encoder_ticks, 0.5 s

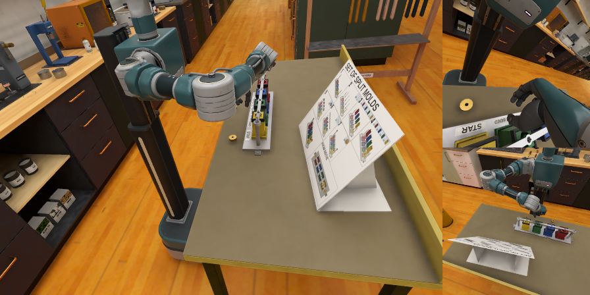R joints 93 30 -96 109 126 -72 -76, 353 38 977, 1 2 -100, -84 54 0, 23, tips 15 28 125, 24 65 126, 6 65 125, -10 40 66, -21 39 59. Torso joints 686. Base. Camera 551 -836 1481, -27 73 -62, 96 23 -14
3104,2388,959,3291,3485,1228,1186,23,15,28,125,24,65,126,6,65,125,-10,40,66,-21,39,59,686,0,0,2048

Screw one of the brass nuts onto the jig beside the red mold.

3054,2662,837,3515,3239,1500,1513,23,15,27,125,24,66,126,6,65,125,-10,41,65,-21,39,59,690,0,0,2048
